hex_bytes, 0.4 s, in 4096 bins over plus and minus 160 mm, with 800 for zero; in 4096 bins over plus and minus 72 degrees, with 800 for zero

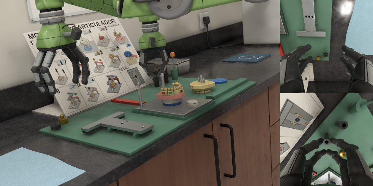R 22 268 1276, 0 100 0, 100 0 5, 16, tips 18 -15 147, 18 17 147, -18 6 148, -18 -8 147. L -213 183 896, 0 100 0, -67 0 -74, 80, tips 18 48 147, 18 -48 147, -18 -48 147, -18 48 146. Base. Camera 327, -3 25 97, 99 13 0

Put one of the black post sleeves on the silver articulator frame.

800800800800800800FFF80086B7D080075E7C180077F7AD8008757B98008008008008008005C6800800800800800800800800800800800800800800800
